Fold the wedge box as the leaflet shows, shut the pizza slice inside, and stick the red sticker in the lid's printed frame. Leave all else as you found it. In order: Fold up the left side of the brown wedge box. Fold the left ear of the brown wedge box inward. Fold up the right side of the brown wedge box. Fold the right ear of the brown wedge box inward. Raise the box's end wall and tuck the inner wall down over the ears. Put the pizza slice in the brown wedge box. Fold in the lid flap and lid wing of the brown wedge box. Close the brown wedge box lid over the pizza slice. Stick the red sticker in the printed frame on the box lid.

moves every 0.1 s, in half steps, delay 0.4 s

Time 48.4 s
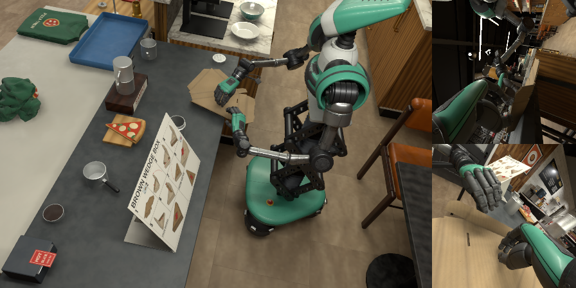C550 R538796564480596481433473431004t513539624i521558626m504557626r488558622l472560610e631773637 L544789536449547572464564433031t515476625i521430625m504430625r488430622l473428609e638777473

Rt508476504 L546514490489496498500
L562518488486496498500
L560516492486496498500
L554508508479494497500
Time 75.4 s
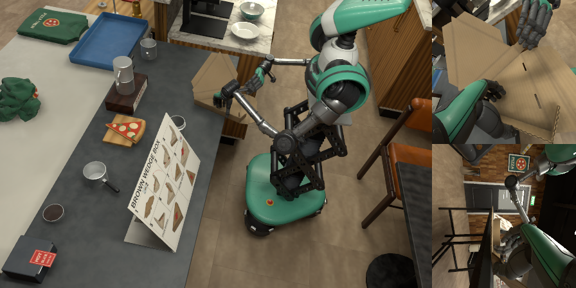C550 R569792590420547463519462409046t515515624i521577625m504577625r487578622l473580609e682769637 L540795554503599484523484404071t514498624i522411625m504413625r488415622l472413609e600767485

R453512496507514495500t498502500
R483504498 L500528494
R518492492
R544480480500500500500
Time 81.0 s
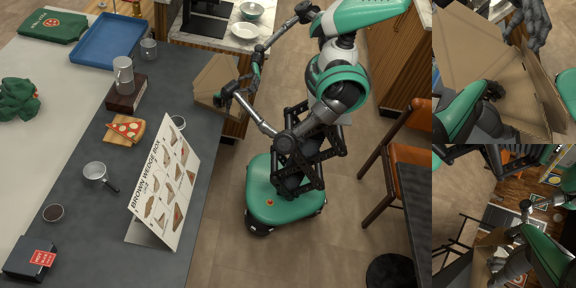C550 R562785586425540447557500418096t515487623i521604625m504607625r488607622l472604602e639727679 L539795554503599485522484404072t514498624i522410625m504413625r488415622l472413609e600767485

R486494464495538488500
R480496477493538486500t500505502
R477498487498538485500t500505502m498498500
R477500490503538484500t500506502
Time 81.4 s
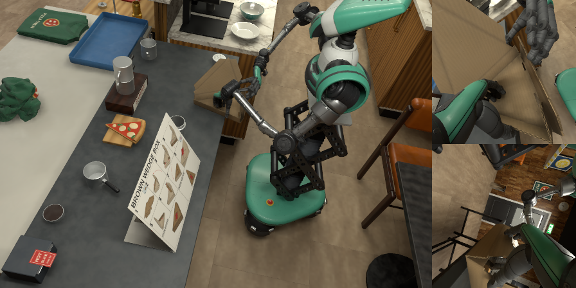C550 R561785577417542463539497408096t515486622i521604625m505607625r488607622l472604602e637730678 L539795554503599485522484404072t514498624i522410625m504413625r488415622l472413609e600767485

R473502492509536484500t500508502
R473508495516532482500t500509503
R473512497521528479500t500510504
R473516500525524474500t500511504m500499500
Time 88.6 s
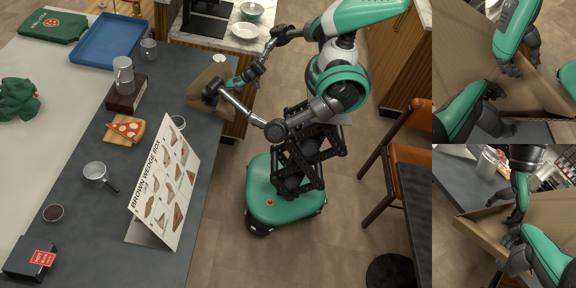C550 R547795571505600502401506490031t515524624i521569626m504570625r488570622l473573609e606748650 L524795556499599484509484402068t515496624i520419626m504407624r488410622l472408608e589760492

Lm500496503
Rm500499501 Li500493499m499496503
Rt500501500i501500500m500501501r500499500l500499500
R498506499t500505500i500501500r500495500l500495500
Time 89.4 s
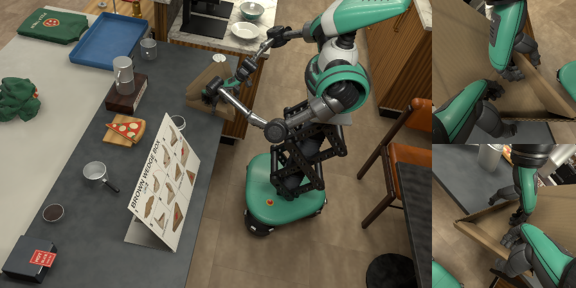C550 R548795570520598502402521492031t515525624i521571625m504571625r488569622l473572609e603747646 L524794556499599484509484402074t515496624i521404624m504409625r488410622l472408608e589760493

Rt500507498i500497500 Li500508501
R499508502i500496499m500496499r500499500l500502500 Li500509501m500496503
Rt500506498r500499500l500499500 Li500510501
Rt500507498i500496499r500498500l500499500 Li500510501
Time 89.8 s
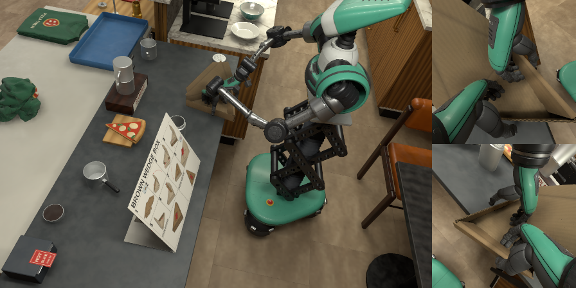C550 R548795570523597502403523491028t515529625i521572625m504572625r488567621l473566609e602747646 L524794556499599484509484402074t515496624i521405625m504410625r488410622l472408608e589760493

R500506500t500508498m500497499 Lm500496502
Rt501509498i500495500m500496499
Rt501509498r500497499 Li500499500
Rt501509498i500494499r500496499 Li500498500
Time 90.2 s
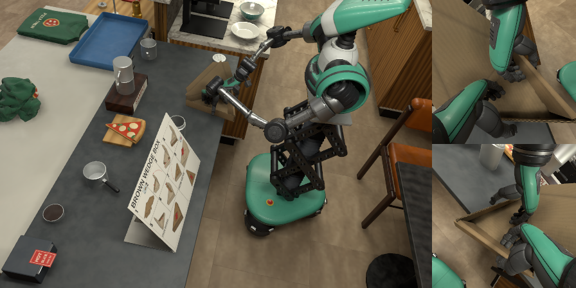C550 R548795570523597502403523491025t515530624i521570625m504570625r488566622l472567609e602747646 L524794556499599484509484402069t515496624i521413626m504410625r488410622l472408608e589760493

R497506500t501510497i500493498m500496499 Li500497500
Rt501511497 Li501496500
R499506502t501513496i499493498m500496499r500497499 Li501495500
Rt501513496r500497499 Li501495500
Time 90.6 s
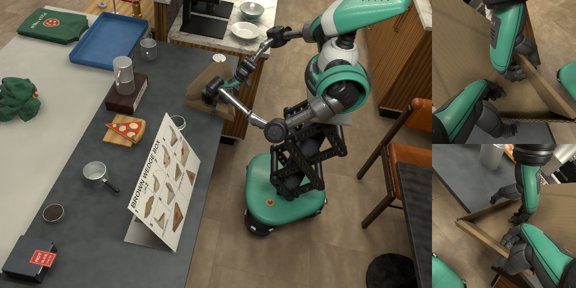C550 R548795570523597502403524491022t515532623i521569625m504569625r488565622l472567609e602747646 L524794556499599484509484402069t515496624i521415626m504410625r488410622l472408608e589760493

R497504500t501514496i499493499m500496499r500496499l500499500 Li501494500
R497504500i500492498 Lm500498503
Rt502516495i500491498m500495499 Li500493499
R500506500t502517495i500490498l500499500 Li500492499m500499503
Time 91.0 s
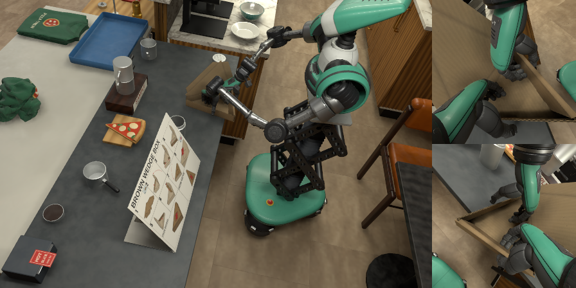C550 R549795570524597502403524491019t515533623i521568624m504568625r487565621l472567609e603747646 L524794556499599484509484402070t515496624i521414626m504409625r488410622l472408608e589760493

Rt502518494m500494499r501495498
Rt502519493i500489497m500493498
R500506500t502520493i500487497m500492498l500499500 Lm500499502
R502504501500500500500t502521492i500486496 Li500498500
Rt503522491i499486496 Li500499500
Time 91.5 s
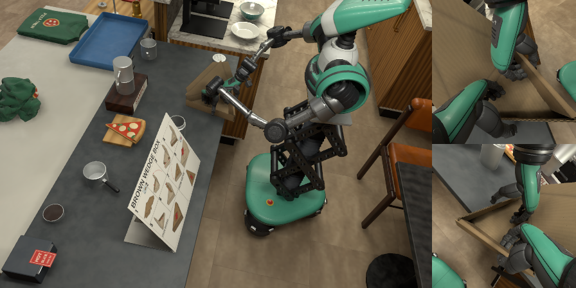C550 R549795570523597502403523491018t515534623i521567625m504568625r487565622l472566609e603747646 L524794556499599484509484402072t515496624i521408625m504410625r488410622l472408608e589760493

R503506500502502501500t503523491i499485496m501491497l500499500
R503504500502502501500t503524490i499484495m501490496
R503504500499500502500 Li500501500
R503504500499500502500t503525489i499483494m500489496 Lm499499502
R503504500
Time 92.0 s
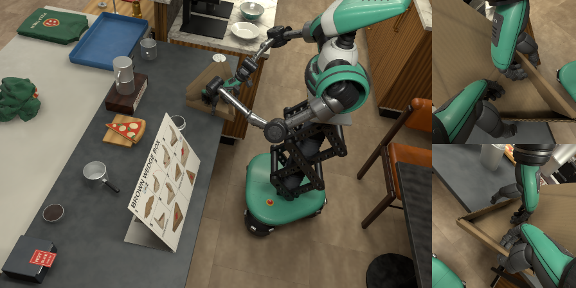C550 R549795570522598502403522491017t515535623i521567625m504567626r488564621l473565609e603748647 L524794556500599484509484402072t515496624i521408625m504410625r488410622l472408608e589760493

Li500501500
Li500502500
Li500502501
hold
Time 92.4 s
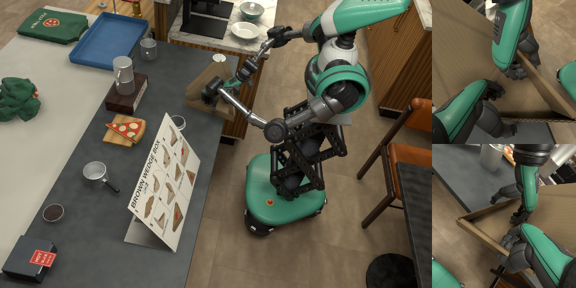C550 R549795570519598501402519491017t515536623i521567625m504568626r488565621l473564609e604748647 L524794556500599484509484402072t515496624i521408625m504410625r488410622l472408608e589760493

Li500503501
R500504500
R497504500
Li500504501
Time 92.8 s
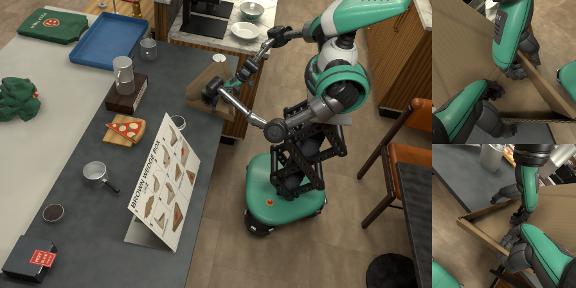C550 R549795570519598501402519491016t515536623i520567625m504568626r488565621l473564609e604748648 L524794557500599484509484402071t515496624i521409625m504410625r488410622l472408608e589760493

R497504500
hold
Li501504500
Li501505500
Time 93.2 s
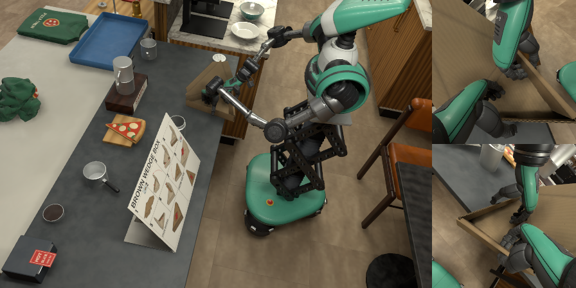C550 R549795570519598501402520491016t515536623i520567625m504567626r488564621l473564609e604748647 L524794557500599484509484402071t515496624i521409625m504410625r488410622l472408608e589760493

hold
hold
R496504502t503524490i500483495m501489495 Li501505500
hold
Li501506500m500498501
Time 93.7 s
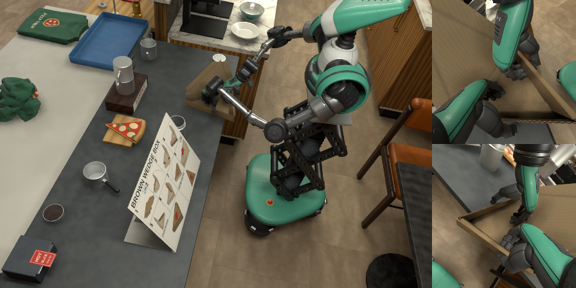C550 R549795570520598501402520491016t515536623i520567625m504567626r488564621l473564609e604748647 L524794557500599484509484402071t515496624i521409625m504411625r488410622l472408608e589760493

hold
hold
R496504499 Li500503501
Lm500498502
hold
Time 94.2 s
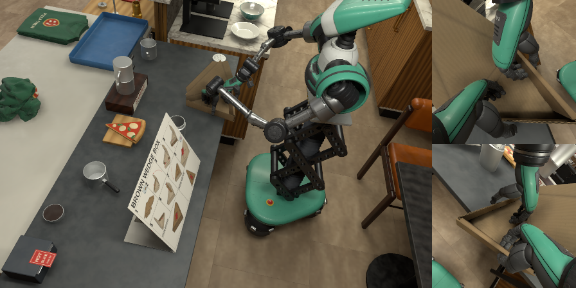C550 R549795570520598501402520491015t515536623i521566625m505566625r488563621l473564609e604748647 L524795557500599484509484402070t515496624i522411625m504410625r488410622l472408608e589760493

Li499503501
Lm501498502
hold
hold
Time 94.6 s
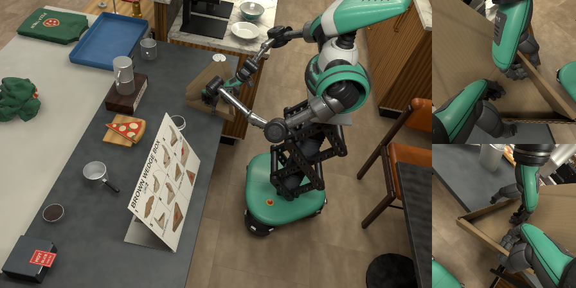C550 R549795570520598501402520491015t515536623i521565625m505566625r488563621l473564609e604748647 L524794557500599484509484402070t515496624i521411625m504410625r488410622l472408608e589760493

hold
R497504500 Li499502500
hold
hold
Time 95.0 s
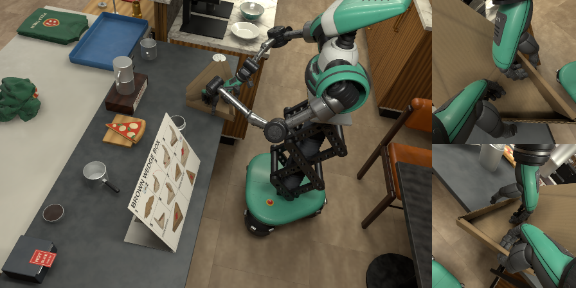C550 R549795570520598501402520491014t515536623i521565625m505566625r488563620l473564609e604748647 L524794557500599484509484402070t515496624i521411626m504410625r488410622l472408608e589760493

R497502500m500489496r500496499l500499500
hold
hold
Li499501500
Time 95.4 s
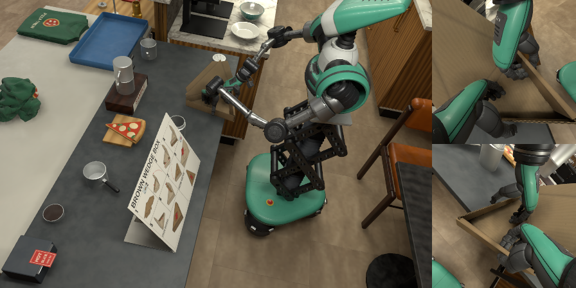C550 R549795570520598501402520491014t515536623i521565625m505566625r488563620l473564609e604748647 L524794557500599484509484402070t515496624i521411626m504410625r488410622l472408608e589760493

Lm502498501
hold
Rt502523491i500484495m500489495l500499500
hold
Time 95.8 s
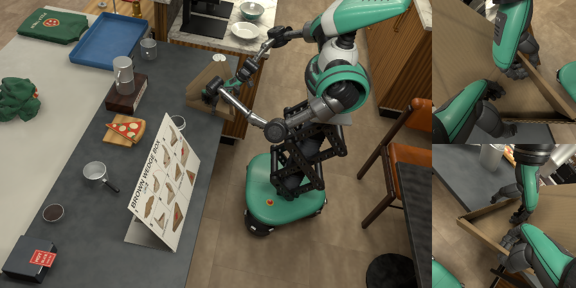C550 R549795570520598501402520491013t515536623i521565625m504565625r488562620l473563609e604748647 L524794557500599484509484402070t515496624i521411626m504410625r488410622l472408608e589760493

Li498501500
hold
Lm502499502
hold
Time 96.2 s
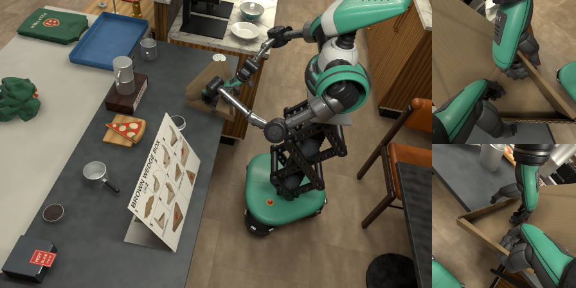C550 R549795570520598501402520491012t515537623i522564625m504564625r488562620l473562609e604748647 L524794556500599484509484402071t515496624i522411625m504410625r488410622l472408608e589760493

R497502500 Li498501501
Rt503524490i498485494r500497499
hold
R497504500
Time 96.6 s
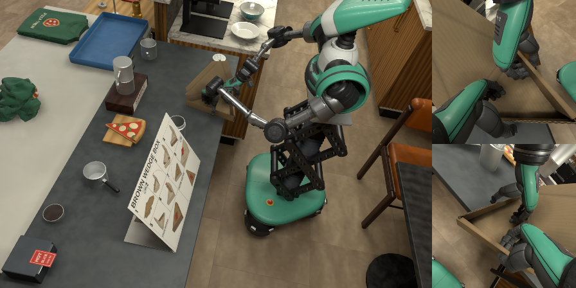C550 R549795570520598501402520491011t515537623i522563625m504563625r488561620l473562609e604748647 L524794556500599484509484402071t515496624i522410625m504410625r488410622l472408608e589760493

hold
Li497501500
Lm502500502
hold
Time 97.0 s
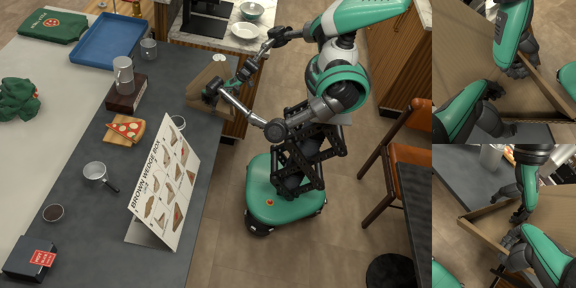C550 R549795570520598501402520491011t515537623i520563624m504563624r487561620l473562609e604748647 L524794556500599484509484402071t515496624i521411626m504410625r488410622l472408608e589760493

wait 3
Li499500500
Lm502500501
hold
Li500499499
hold
Li500499500
Rt502523491i500485495l500499500 Lm501500502
hold
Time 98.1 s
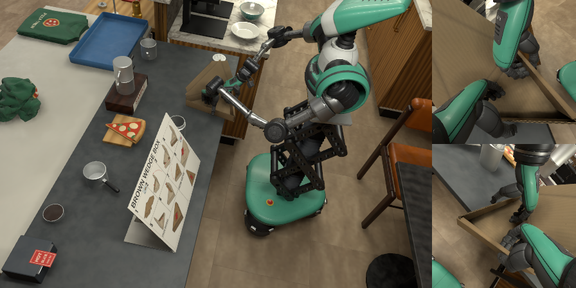C550 R549795570520598501402520491010t515537623i520562624m504563624r488561620l473562609e604748647 L524795556500599484509484402071t515496624i520411625m505410625r488410622l472408608e589760493

hold
R497502500
R500500500 Li501499501
Ri499484494m500490496 Lm500501502
R500498500
R500498500
R500498500
Ri500483493m501489495r500496499l500499500
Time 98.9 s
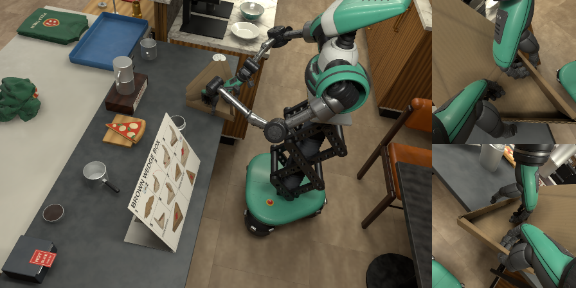C550 R550795570520598501402520491009t515538623i521563625m504563624r487561620l473561609e604748648 L524794556500599484509484402071t515496624i520411625m505410625r488410622l472408608e589760493

Li501498500
hold
Lm499501502
hold
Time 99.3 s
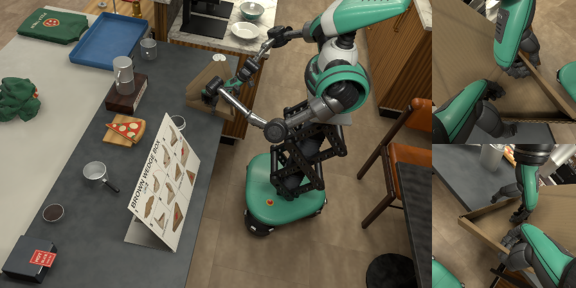C550 R550795570520598501402520491008t515539623i521563625m503563624r487561620l473561609e604748648 L524794556500599484509484402070t515496624i521411626m505410625r488410622l472408608e589760493

hold
R500496500
Li502497499
R500496500
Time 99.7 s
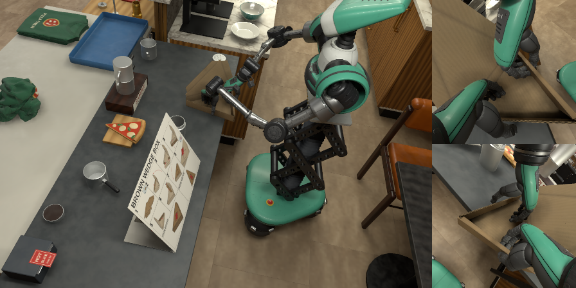C550 R550795570520598501402520491007t515539623i522562624m504562624r487560620l473560609e604748648 L524794556500599484509484402070t515496624i521411626m505410625r488410622l472408608e589760493

R500494500
Lm498501502
Rt502519492i498483493r501495498
hold
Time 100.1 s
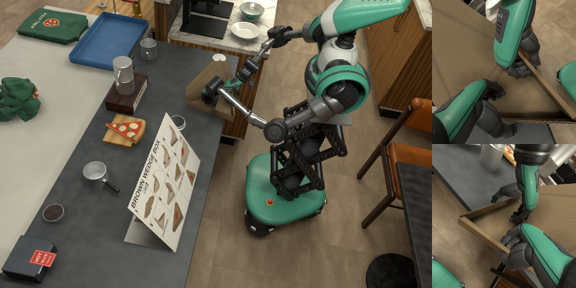C550 R550795570520598501402520491006t515540623i522562624m504562624r487560621l473560609e604748648 L524795557500599484509484402070t515496624i521411625m505410625r488410622l472408608e589760493

hold
Li500498501
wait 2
Lm499500502
hold
L501506487t500495500i500504500m500505500r500505500l500507501
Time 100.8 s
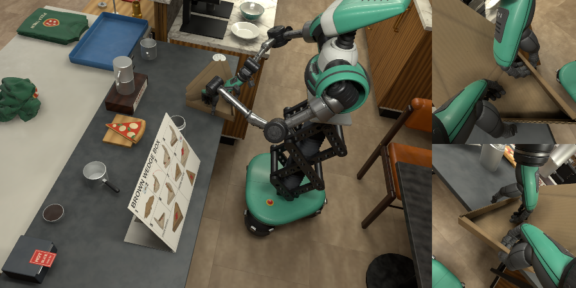C550 R550795570520598501402520491006t515541623i520562624m504562624r488560621l473560609e604748648 L524794557500599484509484402071t515496624i521410625m504410625r488410622l472408608e589760493

R497498500 L502462483i500510500
R496498502 L500418476491498498500m500507500l500506500
R497500500 L501386472497494500500t500496500i500504500m500505500r500505500l500503500
R496500502 L502398462502486504500t500496500i500502500m500505500
R492500503500502500500 L501422456509476508500t500496500r500504500
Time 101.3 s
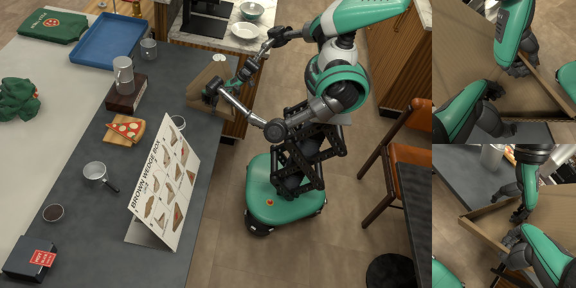C550 R550795570520598501403520491006t515540623i520561624m504560624r488559620l473560609e604748648 L524793555501598482509482402064t515493624i521414626m504413626r488414622l473414609e589759492

R478500507500506500500 L498448453515468510500t500493499i500505499
R462500510500510500500e488492492 L499464456518466510500t500499500i500501500
R443500516500512500500e482488487 L499472459518466510500i500499500
R428500524500516500500e479488482 L500476460516466512500
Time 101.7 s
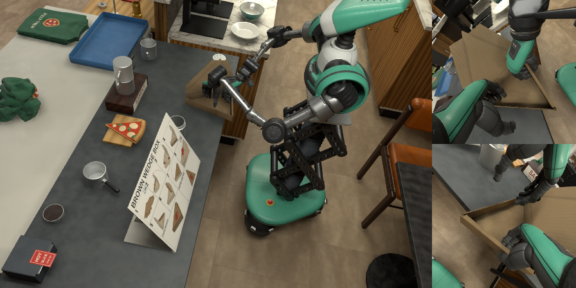C550 R549795571520598501402520492006t515540623i520561624m504560624r488558620l473560609e604748648 L524773548500599484518484403054t515488624i521419626m504419626r488418622l473417609e587756487

R417500528500520500500t501521491i500483493m501492497r500498500e476490476 L500478460516464512500
R415502527500520500500 L500478460516464512500
R421500526502518501500 L500476460516466512500
R433500521502516501500 L499476462516466512500e542524486
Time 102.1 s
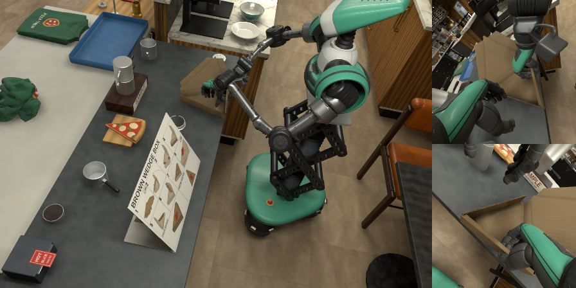C550 R538795574521598500402521500006t515540623i520561624m504560623r488558620l473560609e601746645 L524766540494600496541498409052t515487624i521420625m504420626r488419622l473417609e594760479

R451500516500512503500 L499476462518466513500
R471500509499508502500 L500476463518466513500
R485502505 L502476462516466512500
L502478462516466512500
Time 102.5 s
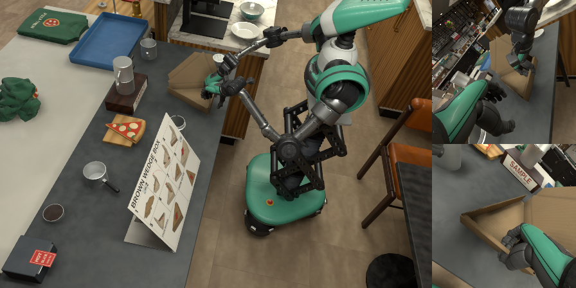C550 R523795578521598497403521512005t515540623i521560624m505560624r488558620l473560609e596744639 L524762532486599505562513422052t515487624i521420625m504420626r488419622l473417609e602765474

R499504502 L500478463516466512500
R499506502 L500478463516464512500
L500482470513472509500
hold
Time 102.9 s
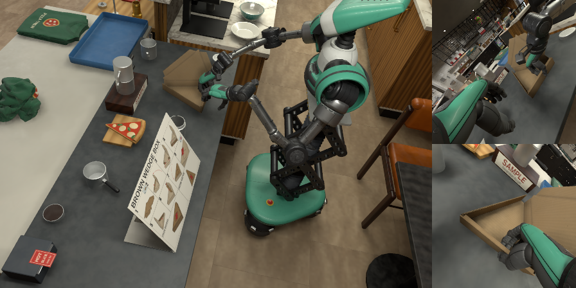C550 R518795579520598496403521515005t515540623i521560624m505559624r488558620l473560609e594743637 L523757525475596513576528442052t515487624i521420625m504420626r488419622l473417609e611769472

R502506501 L498498496502496501500
hold
L499500502
Rt501516494i499488496m500495498l500499500
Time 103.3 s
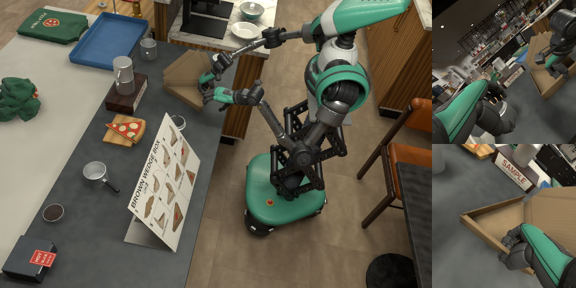C550 R518795579520598496403520515005t515540623i521560624m505559624r488557620l473560609e594743637 L523753519466593516583538460052t515487624i521420625m504420626r488419622l473417609e617772473

R499504502t500506498i500496499m500498499r500499500l500499500
R496504502t500499500i500501500m500501500r500501500l500501500
Rt500499500i500501500r500502500l500502500
R499498502499500502500t500499500i500502500m500502500r500503500l500503500
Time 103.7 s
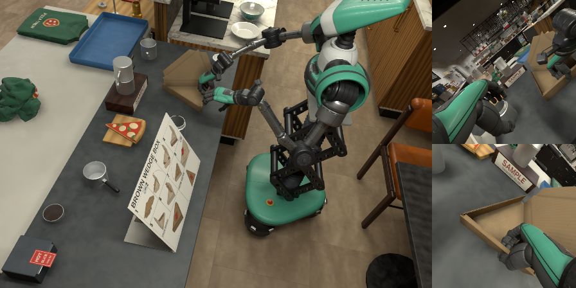C550 R518795579520598496403520515005t515540623i521560624m505559624r488557620l473560609e594743637 L523753519466593516584537460052t515487624i521420625m504420626r488419622l473417609e617772473

R503484500502506513500t500499499i500503500m500503500r500503500l500504500
R504468498507510525500t500494499i500506500m500506500r500506500l500507500
R507458495509512532500t500491500i500507501m500506501r500506501l500507500
R507456495508512531500t500492501i500506501r500506501
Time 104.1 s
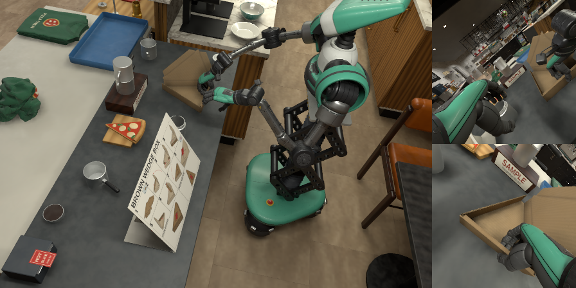C550 R518795580520598496403520515009t515537624i521562624m505560624r488559620l473562609e594743637 L523753519466593516584537460052t515487624i521420625m504420626r488419622l473417609e617772473

R515462495504510522500t500494501i500504501m499502501
R521470492502506513500t500497501i500500501m499501501l499501500
R518490495502502504500t500499500i500499500
R511506496t500501500i500498500m500499500e500498503
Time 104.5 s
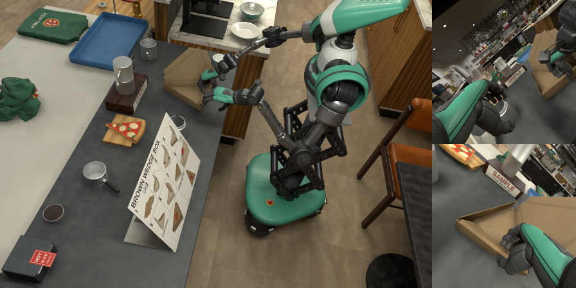C550 R518788579501600500403501523024t515528624i521569625m505567625r488566621l473569609e596744640 L523753519466593516584537460052t515487624i521420625m504420626r488419622l473417609e617772473

R506512500
hold
hold
hold
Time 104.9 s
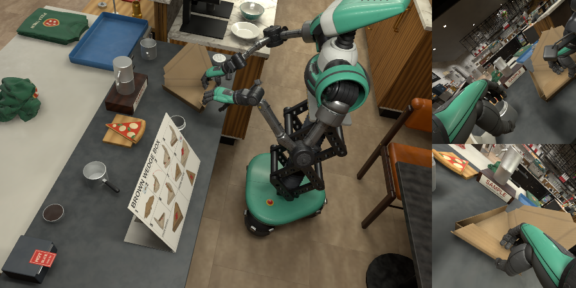C550 R521785578494600501404494526028t515526624i521569625m504568625r488567621l472570609e597744642 L523753519466593516584537460052t515487624i521420625m504420626r488419622l473417609e617772473

R500512500
R500514500
R503516500
R503518500
hold
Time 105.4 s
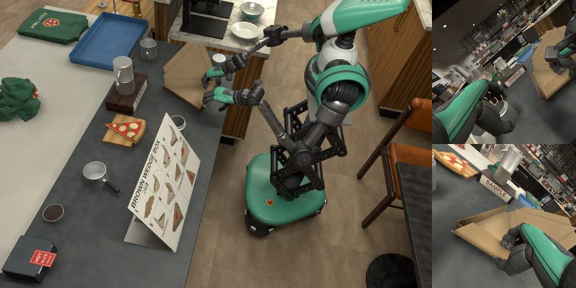C550 R521785578494600501404494526026t515526624i521569625m504567625r488567621l472570609e597743642 L523753519466593516584537460052t515487624i521420625m504420626r488419622l473417609e617772473

hold
R503518500
hold
Ri501498501
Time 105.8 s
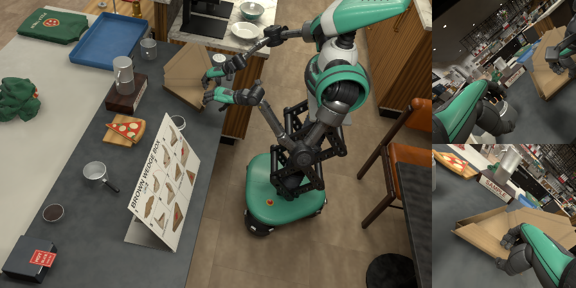C550 R521785578493600501404493526027t515526624i521569625m504567625r488567621l472570609e597744642 L523753519466593516584537460052t515487624i521420625m504420626r488419622l473417609e617772473

hold
hold
R504520498
Ri500497499
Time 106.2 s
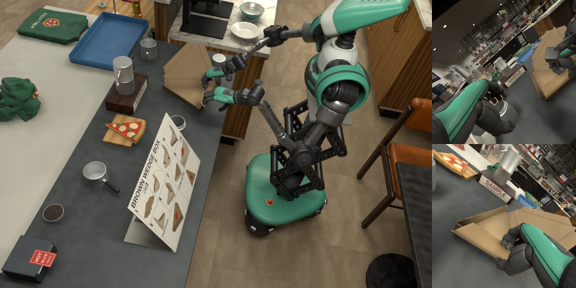C550 R521785578493600501404493526027t515526624i521570625m504567625r488567621l472570609e597744642 L523753519466593516584537460052t515487624i521420625m504420626r488419622l473417609e617772473

R507518498i500496499 B501500500
R511518496 B503501499
R514518496i500495499 B505502498
R517518496 B507502497
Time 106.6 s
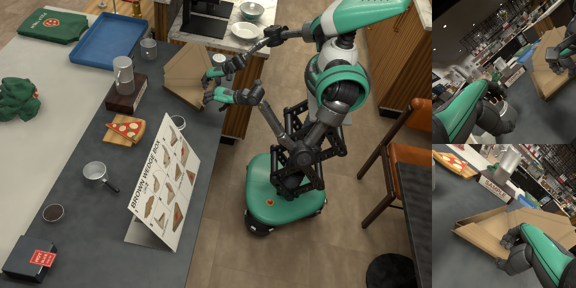C550 R520785578492600501404492526027t515526624i521571626m504567625r488567621l472570609e597744642 L523753519466593516584537460052t515487624i521420625m504420626r488419622l473417609e617772473

R520518496501498493500i500495499 B509502497
R524518497500496494500 B511503497
R525516498 B512504496
R530516497i500497500m500501500 B513504495
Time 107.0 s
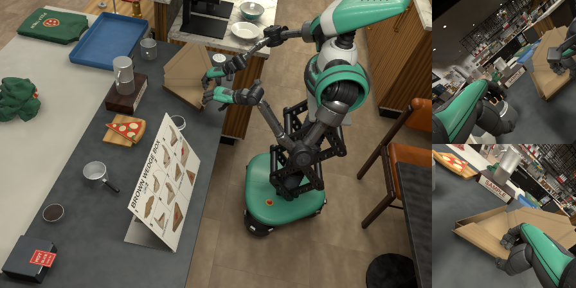C550 R521785578492600501404493526027t515526624i521570625m504567625r488567621l472570609e597744642 L522753519466593516583537460052t515487624i521420625m504420626r488419622l473417609e615772473

R531516495502498494500 B515504495
R534516495502496494500 B516505494
R534516495i500498501 B517505494
R535516496500496494500 B516505494
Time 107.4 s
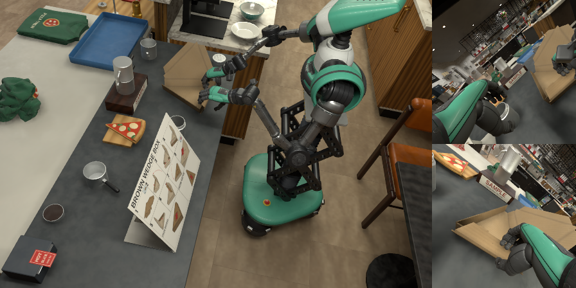C550 R521785578493600500404493526026t515526624i521568625m504566625r488567621l472570609e595745644 L517753520466593516583537459052t515487624i521420625m504420626r488419622l473417609e609772473

R537516495i500500501 B517505495
R537518495 B516505494
R534518495 B516505494
R532518497501496493500i500501500e508500509 B515504495
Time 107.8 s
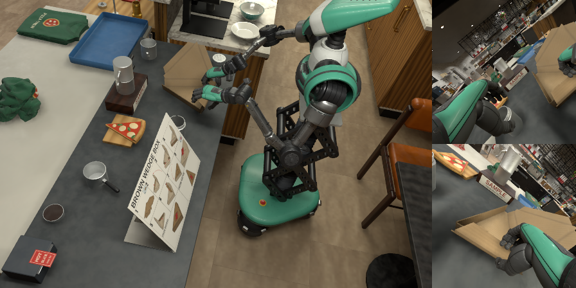C550 R521785578493600501404493526025t515526624i521567625m504567625r488567621l472570609e591746646 L510753521467593517582537457052t515487624i521420625m504420626r488419622l473417609e601772472

R532518497 B515504495
R530516497 B514504495
R525516498501498496500 B512504496
R521516497 B510503497
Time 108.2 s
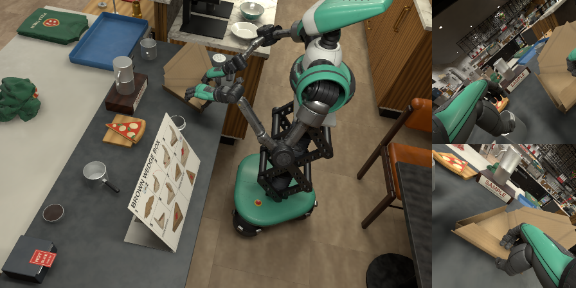C550 R521785578493600500404493527026t515526625i521567626m504568625r488567621l472570609e588747647 L503753522467593517582537456052t515487624i521420625m504420626r488419622l473417609e593772472

R520516496 B508502497
R518514497500498494500 B506502498
L500500500 B504501499
R508514499
